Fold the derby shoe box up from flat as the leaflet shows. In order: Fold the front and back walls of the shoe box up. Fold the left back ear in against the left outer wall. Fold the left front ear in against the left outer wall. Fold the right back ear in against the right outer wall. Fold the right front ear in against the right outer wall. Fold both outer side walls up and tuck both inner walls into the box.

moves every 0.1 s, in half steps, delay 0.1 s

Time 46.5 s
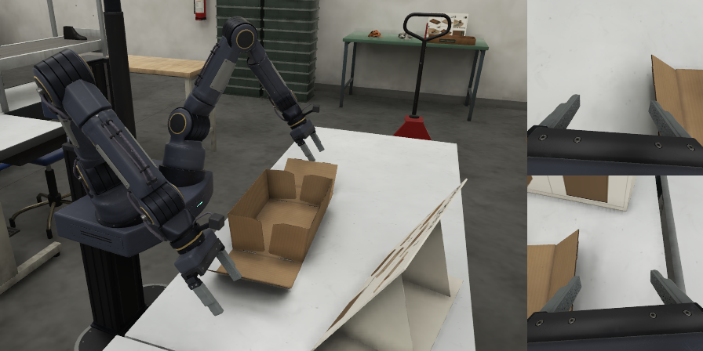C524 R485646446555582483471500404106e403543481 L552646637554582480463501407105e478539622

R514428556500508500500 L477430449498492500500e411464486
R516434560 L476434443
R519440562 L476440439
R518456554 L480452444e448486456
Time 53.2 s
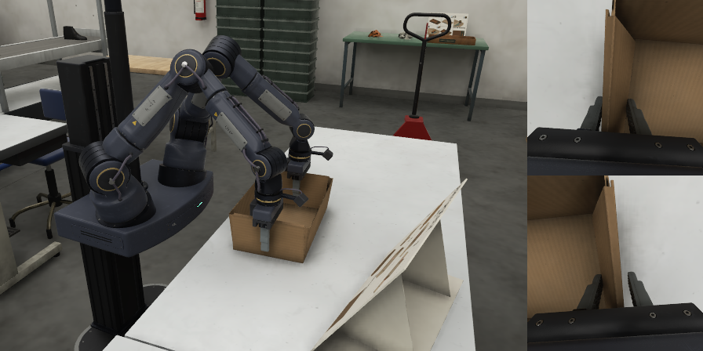C524 R505661506500600502468502405025e455555545 L530661578499600498467498406024e472550573

hold
R498494498
hold
hold
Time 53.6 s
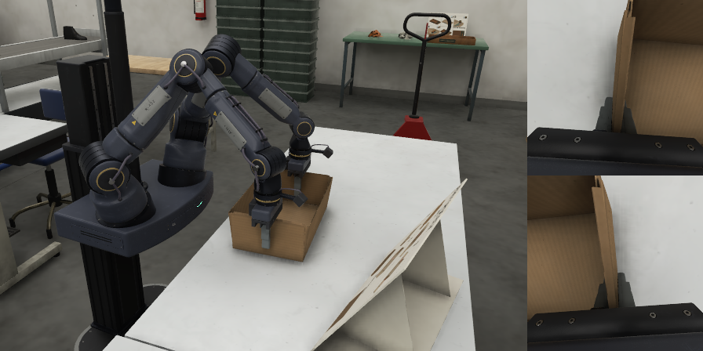C524 R505660505500600500467500405008e455555545 L531660579500600499467499405007e471550573

hold
hold
R498510500 L498510502
R498522500 L498522502
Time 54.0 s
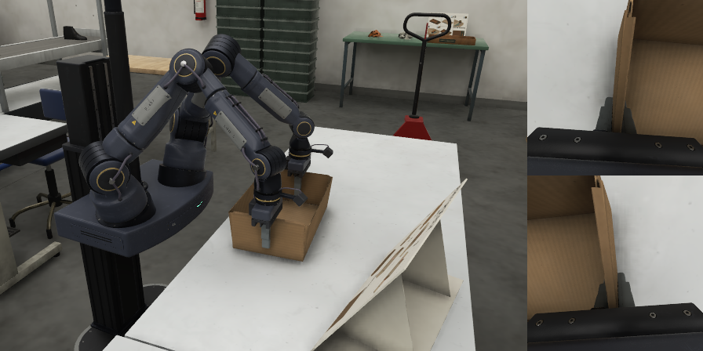C524 R505660505500600500467500405007e455555545 L531660579500600499467499405007e472550573

R498526500 L500524502
R498526498 L500526502
R498530498 L500530500
R498530498 L500532500
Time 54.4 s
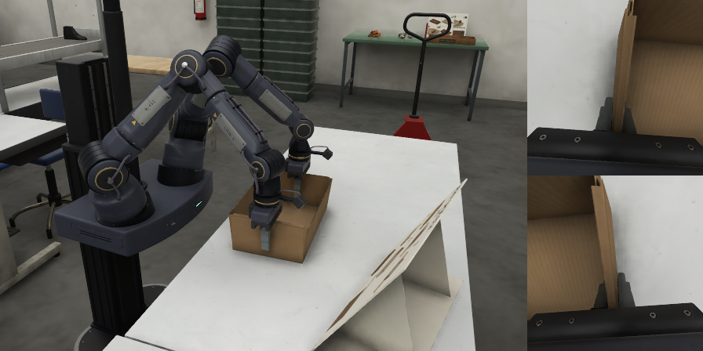C524 R505662505501600500467500406007e457556545 L531662579501600499467500405007e473551572

R500530500
L500530500
R500528500
hold
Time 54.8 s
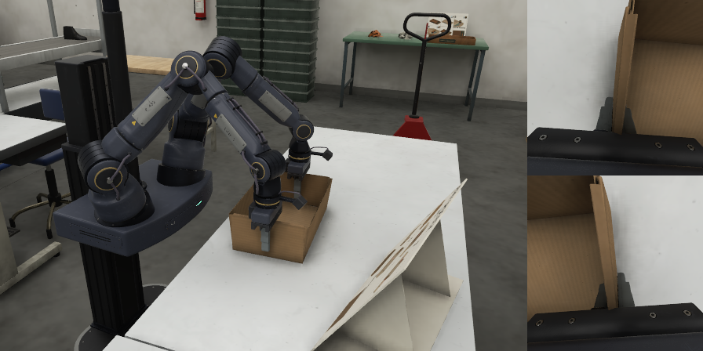C524 R505662505500600500467500406007e457557545 L531662579501600500468500405007e473551572

R500528500500500500507 L500530500500502500507
hold
hold
hold
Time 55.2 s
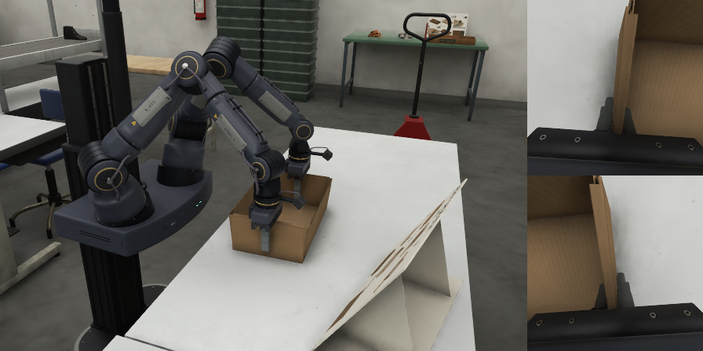C524 R504662505500600499467499406006e457557545 L531662579501600500468500405012e473552572

hold
hold
hold
hold
